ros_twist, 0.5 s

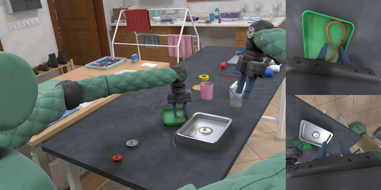R 806 -351 242, -14 22 -97, -84 -54 0, 40. L 1003 -49 20, 0 0 -100, 41 -91 0, 35. Camera -144 -438 646, 82 42 -39, 41 -91 -10

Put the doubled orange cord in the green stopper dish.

right_twist: {linear: {x: 0.000, y: 0.000, z: 0.000}, angular: {x: 0.00, y: 0.00, z: 0.00}}
right_gripper: {position: 0.040}
left_twist: {linear: {x: 0.001, y: 0.000, z: 0.039}, angular: {x: 0.00, y: 0.00, z: 0.00}}
left_gripper: {position: 0.035}
